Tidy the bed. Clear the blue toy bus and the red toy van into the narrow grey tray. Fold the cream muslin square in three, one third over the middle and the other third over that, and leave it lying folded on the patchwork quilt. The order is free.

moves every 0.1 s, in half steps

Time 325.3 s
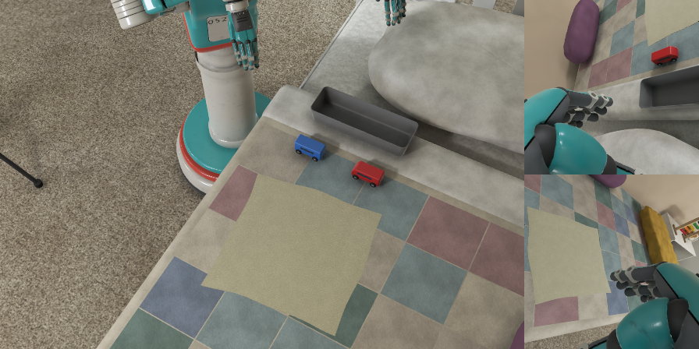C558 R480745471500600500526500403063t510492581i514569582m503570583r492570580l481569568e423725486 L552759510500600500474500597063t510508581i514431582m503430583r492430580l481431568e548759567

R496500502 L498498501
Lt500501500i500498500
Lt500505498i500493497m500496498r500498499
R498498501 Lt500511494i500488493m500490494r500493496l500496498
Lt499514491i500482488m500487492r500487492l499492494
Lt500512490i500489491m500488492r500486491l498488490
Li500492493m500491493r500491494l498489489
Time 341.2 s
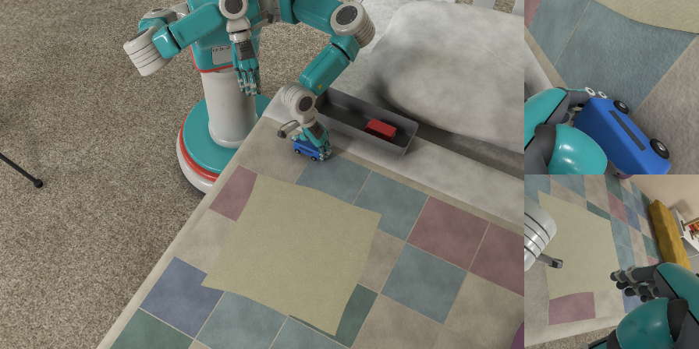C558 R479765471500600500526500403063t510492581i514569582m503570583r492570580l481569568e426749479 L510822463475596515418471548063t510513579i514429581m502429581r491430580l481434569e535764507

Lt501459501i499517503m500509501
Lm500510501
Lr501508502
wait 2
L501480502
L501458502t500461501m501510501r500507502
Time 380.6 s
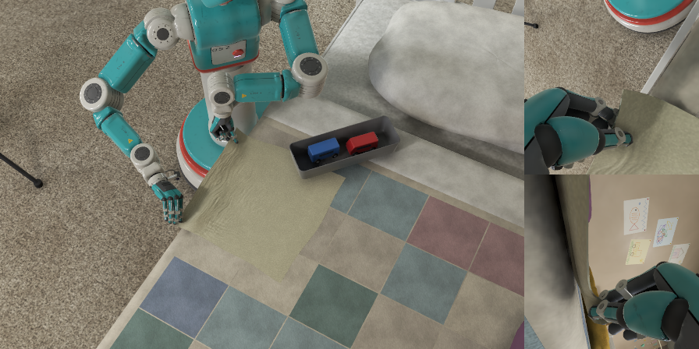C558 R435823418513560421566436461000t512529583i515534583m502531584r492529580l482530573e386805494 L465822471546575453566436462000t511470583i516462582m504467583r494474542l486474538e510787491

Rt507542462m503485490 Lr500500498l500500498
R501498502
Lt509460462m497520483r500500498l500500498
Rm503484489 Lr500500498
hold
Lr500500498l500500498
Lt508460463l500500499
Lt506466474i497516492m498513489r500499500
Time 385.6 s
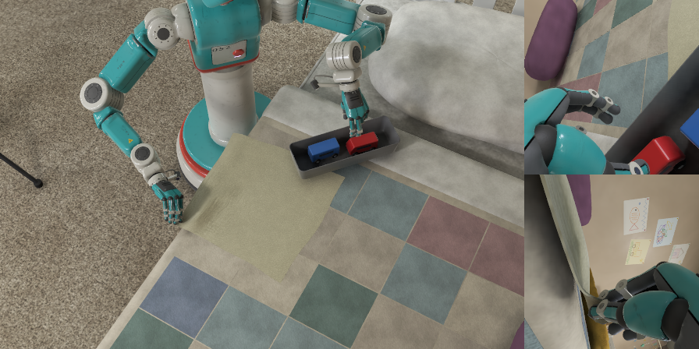C558 R435822418513560421566436461000t512529583i515534583m502531584r492529580l482530572e386805494 L532798462500600500468500595040t509494582i516444583m504444582r494474543l486474540e549783524

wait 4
L496500502
hold
hold
hold
Lt500501501i500499500
Lt500506501i500492499m500496500r499500502
Lt501517498i499481495m500486498r499497515l501501507
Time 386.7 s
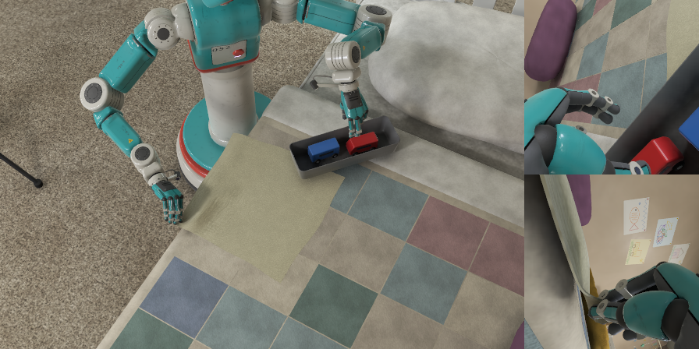C558 R435822418513560421566436461000t512529583i515534583m502531584r492529580l482530572e386805494 L532798462500600500469500595043t509496582i516442583m504443582r494474544l486474540e549783524

Lt500525492i499474490m499479495r498474532l499491523
Lt499523488i498477488m499475490r497450527l495464527
Lt500515490r498443508l493445509
Lt501507493m499489493r500462494l494454493
Ll498477487
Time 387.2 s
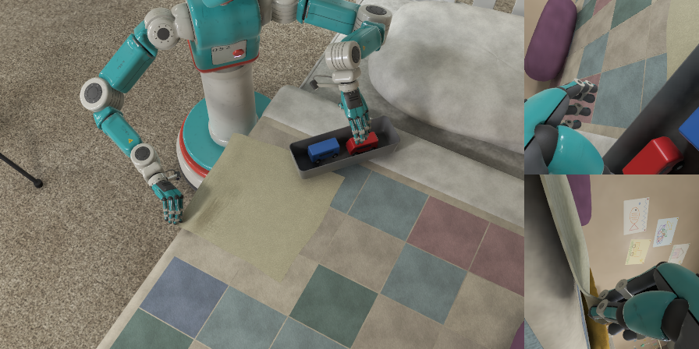C558 R435822418513560421566436461000t512529583i515534583m502531584r492529580l482530572e386805494 L532798462500600500469500595063t510524571i514413570m503414573r491418572l480425563e549783524

Lm500498498r501494496l500493493
L498504501l500496496
L496520502
L494536501
L493550499
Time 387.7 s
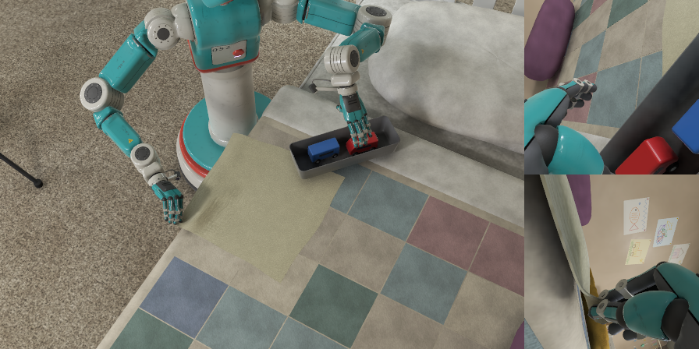C558 R435822418513560421566436461000t512529583i515534583m502531584r492529580l482530572e386805494 L531802462501600500469500595063t511525570i514412570m503412571r492412568l479417555e549784525

L491556500
L494552501
L496544500
L496534502
L498524501
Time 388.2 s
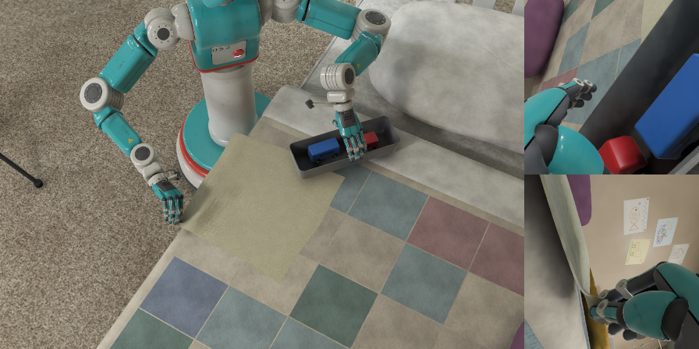C558 R435822418513560421566436461000t512529583i515534583m502531584r492529580l482530572e386805494 L530815461501600500469500595063t511525570i514412570m503412571r492412568l479417555e548789526

L499518503
L499512503e498502496
L501506502e501494497
Lt499500500e500496496
hold
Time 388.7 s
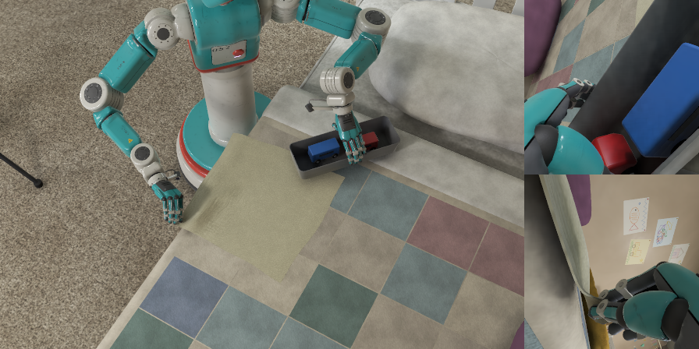C558 R435822418513560421566436461000t512529583i515534583m502531584r492529580l482530572e386806494 L530817461500600500469500595063t511525569i514412570m503412571r492412568l479417555e549789527

hold
L500484500i500504503m500503503r500504503l502503504
L498466501i500512509m500512509r500512509l502510510
L491450500500510500500l502510510
L484444498500522500500i500512508m500513508r500512508l501510509
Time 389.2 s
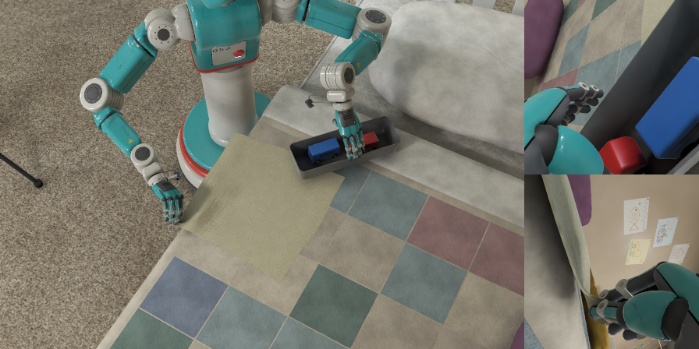C558 R435822418513560421566436461000t512529583i515533583m502531584r492529580l482530572e386806494 L529812461500600500471500596063t510525570i514421577m503421578r492421575l481425563e549787525

L475460494500538500500i500513506m500513505r500513505l501510506
L467484491500552500500i500514504m500513503r500513503l501512506
L465496489498560501500i500513502m500512501r500512501l500508504
L463498490498562501500i500513500m500512500r500512500l500504502
L462498488500562500500i500511500m500512500r500512500l500508502
